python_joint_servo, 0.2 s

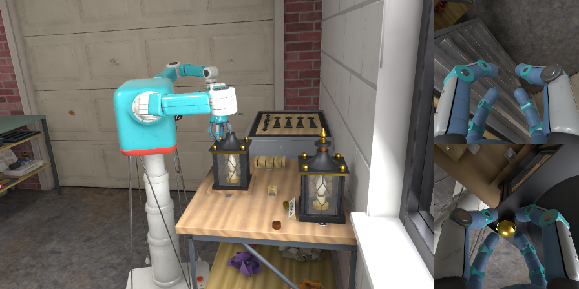R joints 83 53 -70 130 -85 89 22, 322 -150 206, 0 0 -100, -32 -95 0, 33, tips 0 -23 123, 23 0 123, 0 23 123, -23 0 123. L joints 66 94 -57 128 -78 88 -139, 340 370 235, 0 1 -100, -98 17 0, 33, tips 0 23 123, 23 0 123, 0 -23 123, -23 0 123. Torso joints 525. Base. Camera 170 -1642 645, 9 95 -30, 99 -11 -6
right.servo_j([1.452, 0.932, -1.223, 2.267, -1.491, 1.546, 0.388])
right.gripper.move(0.033)
right.move_thumb(0.000, -0.023, 0.123)
right.move_index(0.023, 0.000, 0.123)
right.move_middle(0.000, 0.023, 0.123)
right.move_ring(-0.023, 0.000, 0.123)
left.servo_j([1.149, 1.638, -0.997, 2.231, -1.366, 1.531, -2.434])
left.gripper.move(0.033)
left.move_thumb(0.000, 0.023, 0.123)
left.move_index(0.023, 0.000, 0.123)
left.move_middle(0.000, -0.023, 0.123)
left.move_ring(-0.023, 0.000, 0.123)
torso.move(0.525)
base.move(0.000, 0.000, 0.000)

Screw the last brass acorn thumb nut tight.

right.servo_j([1.452, 0.932, -1.224, 2.264, -1.492, 1.546, 0.394])
right.gripper.move(0.027)
right.move_thumb(0.000, -0.018, 0.123)
right.move_index(0.018, 0.000, 0.123)
right.move_middle(0.000, 0.018, 0.123)
right.move_ring(-0.018, 0.000, 0.123)
left.move_ring(-0.024, 0.000, 0.123)
